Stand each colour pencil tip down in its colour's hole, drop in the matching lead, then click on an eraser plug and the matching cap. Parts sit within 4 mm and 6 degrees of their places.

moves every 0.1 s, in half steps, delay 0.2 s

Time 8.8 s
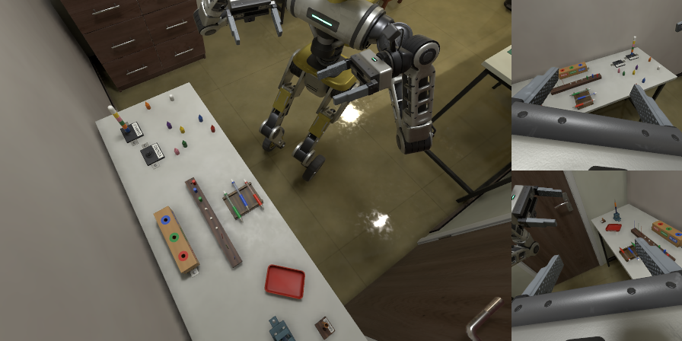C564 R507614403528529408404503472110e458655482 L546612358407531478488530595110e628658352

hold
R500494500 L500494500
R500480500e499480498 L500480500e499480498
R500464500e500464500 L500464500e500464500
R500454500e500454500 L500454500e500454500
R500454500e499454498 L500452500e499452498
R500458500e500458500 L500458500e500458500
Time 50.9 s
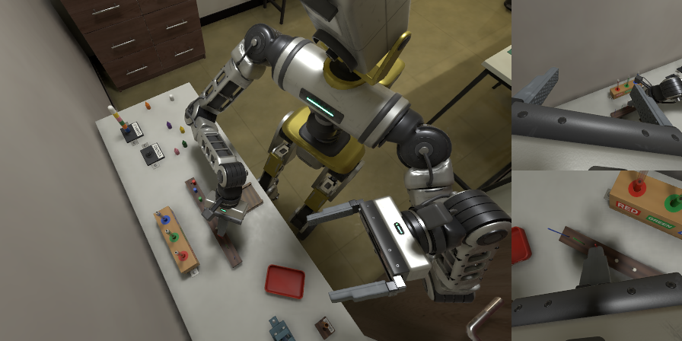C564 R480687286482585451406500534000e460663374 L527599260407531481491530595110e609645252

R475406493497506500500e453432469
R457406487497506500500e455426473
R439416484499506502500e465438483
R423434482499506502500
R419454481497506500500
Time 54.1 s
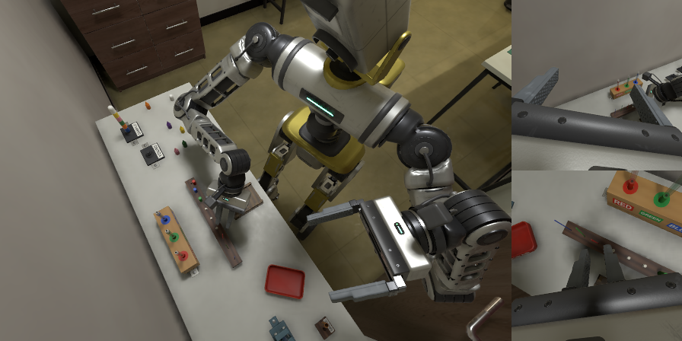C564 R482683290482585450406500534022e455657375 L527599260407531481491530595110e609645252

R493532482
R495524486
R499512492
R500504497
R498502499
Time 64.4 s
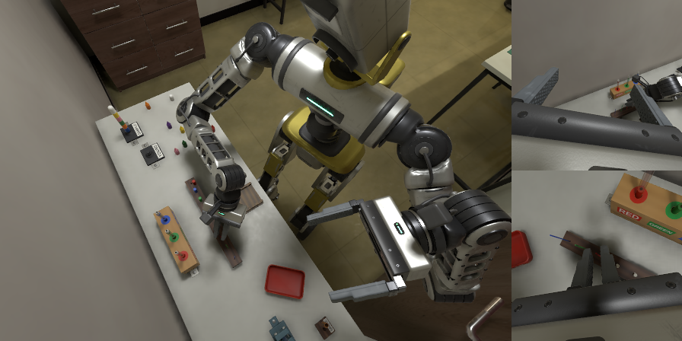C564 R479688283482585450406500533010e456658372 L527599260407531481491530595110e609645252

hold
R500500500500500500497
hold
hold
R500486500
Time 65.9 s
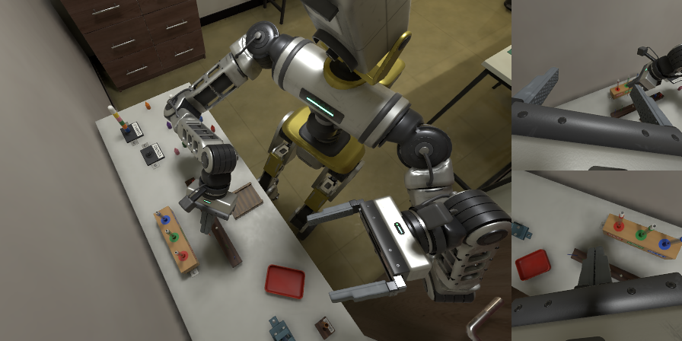C564 R469658281478582448408500539000e449645365 L527599260407531481491530595110e609645252

R455486490496506502500
R476496495
R493498500499502502500
R500500500
hold
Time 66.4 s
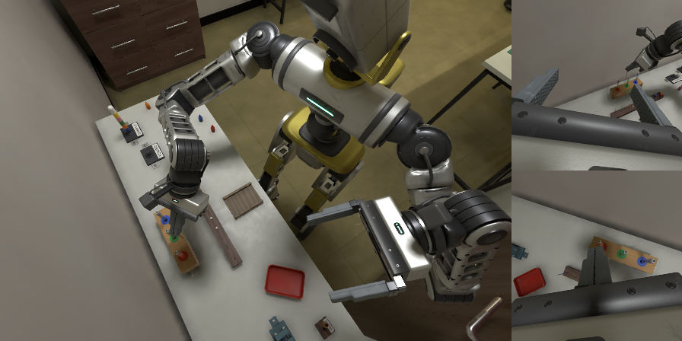C564 R456652279474581447410500543000e447642367 L527599260407531481491530595110e609645252

hold
hold
R495502486
R489502471502500501500
R485504461
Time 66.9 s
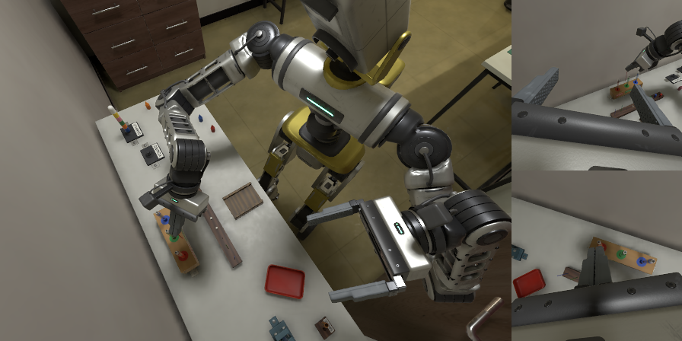C564 R456652278474581447410500544000e447642366 L527599260407531481491530595110e609645252

R483506459502500501500
R488510473
R494510488
R498506496
hold
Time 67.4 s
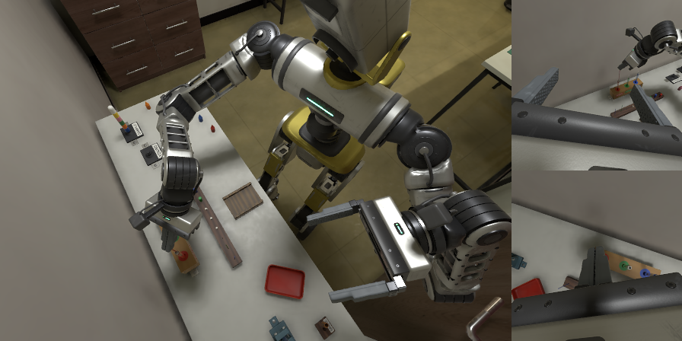C564 R452654270473581448410498544000e449640361 L527599259407531481491530595110e609645252

hold
R500500500
hold
R499502502
hold
R499508502
R499516502
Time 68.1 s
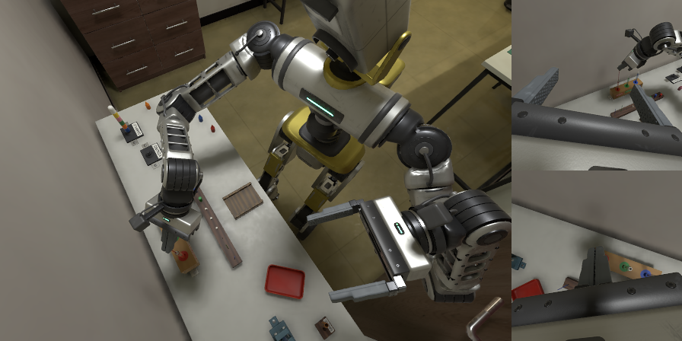C564 R452655270473581448410498544000e449640361 L527599260407531481491530595110e609645252

R499534502
R500550500
R500562500
R500562500
R500552500
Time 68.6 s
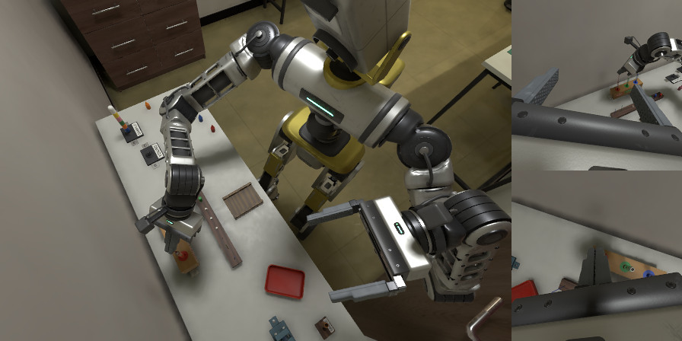C564 R452667270473581448410498544000e450645364 L527599260407531481491530595110e609645252

R500540500
R499522502
hold
R500500500
hold
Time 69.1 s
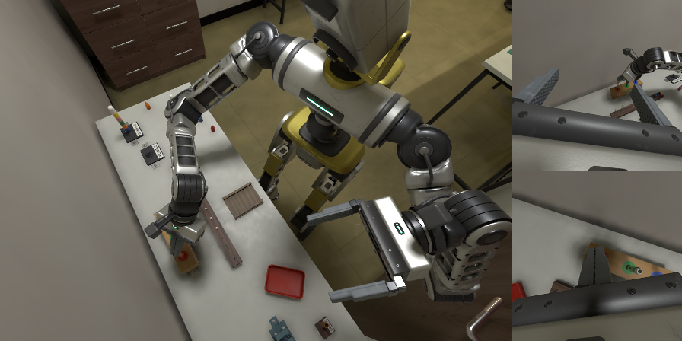C564 R452674270473581448410498544000e451649366 L527599260407531481491530595110e609645252

hold
hold
R500500500500500500522
hold
hold
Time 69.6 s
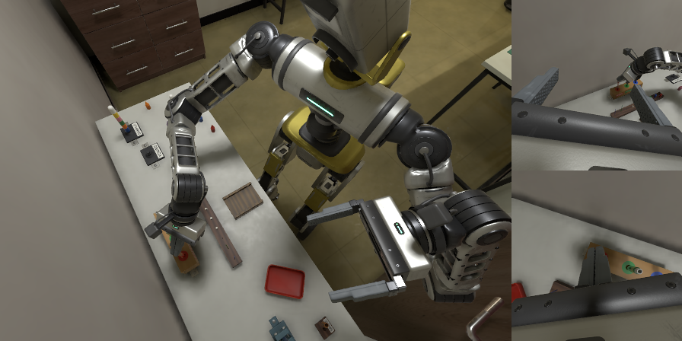C564 R452674270473581448410498544010e451649366 L527599260407531481491530595110e609645252

hold
hold
hold
R507488508
R518480519
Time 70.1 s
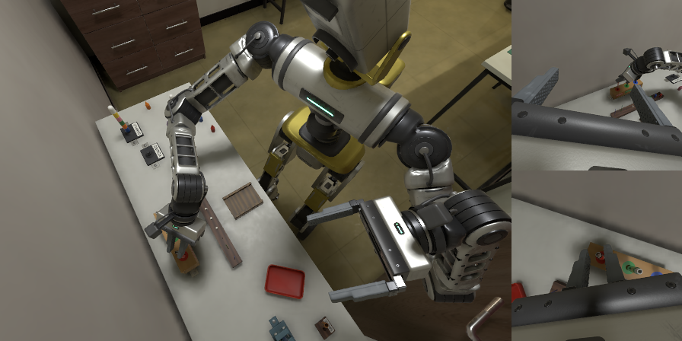C564 R452674270473581448410498544022e451649366 L527599260407531481491530595110e609645252

R542482534500498500500
R567492544501494498500
R588508540504492498500
R597524532505492496500
R598536520505492496500
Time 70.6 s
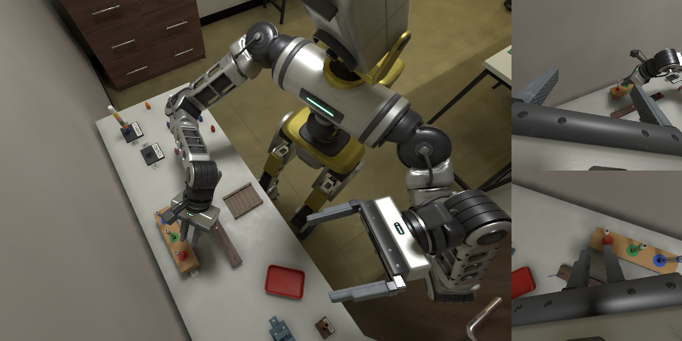C564 R468672279476582448408499540022e451650369 L527599260407531481491530595110e609645252

R590536514504494498500
R568528510502494497500
R542518507502492497500
R520510503
hold
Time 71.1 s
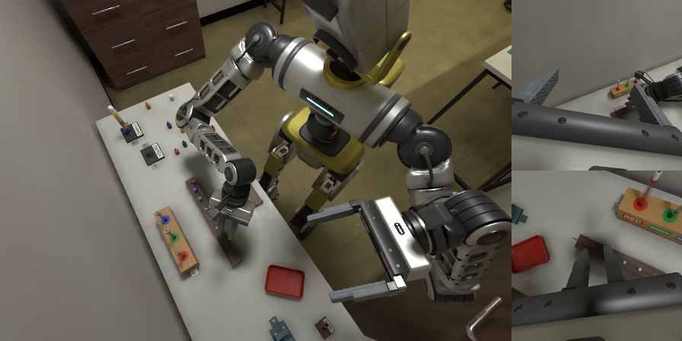C564 R486679282481584449406500534022e457657366 L527599260407531481491530595110e609645252

hold
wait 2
R498510493500500500497
R495522486500500500496
R493532482
R491534478
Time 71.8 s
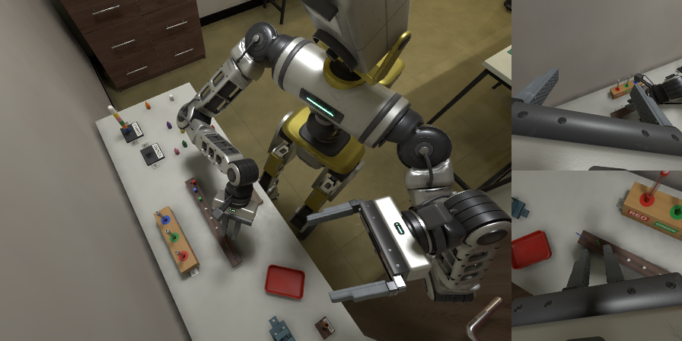C564 R487681281482584449406500534018e458657366 L527599260407531481491530595110e609645252

R493532480
R495524486
R498512493
R500504497
hold
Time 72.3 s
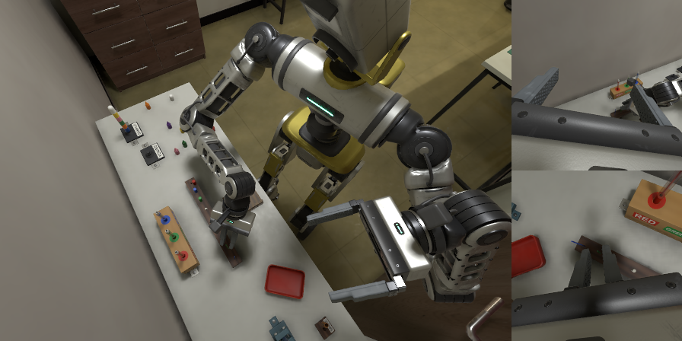C564 R485688277482584449406500534018e460659365 L527599259407531481491530595110e609645252

hold
R498500499500500500497
hold
hold
R500500500500500500497
hold
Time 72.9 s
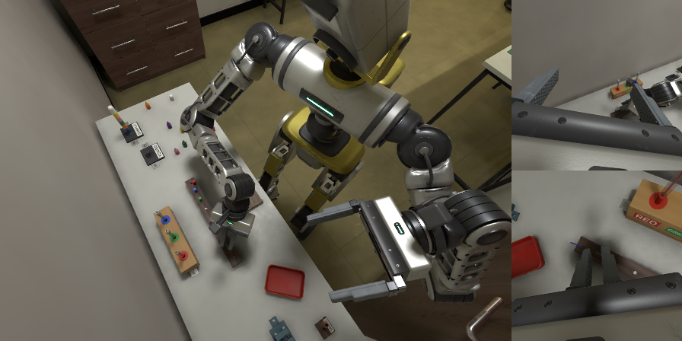C564 R485689276482584449406500534015e460659365 L527599260407531481491530595110e609645252

R500500500500500500497
hold
R500500500500500500497
hold
R500500500500500500497
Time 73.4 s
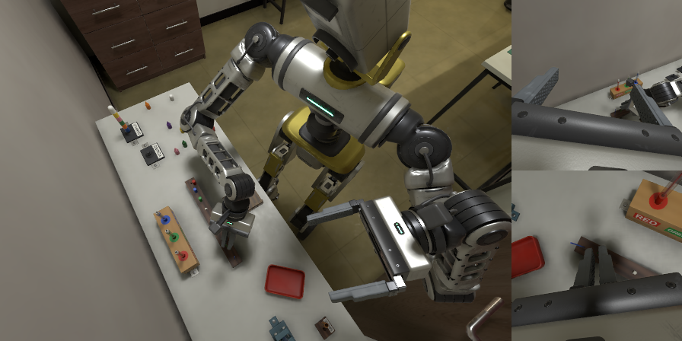C564 R485688276482584449406500534001e460659365 L527599260407531481491530595110e609645252

hold
hold
hold
hold
R500484500
R500468500
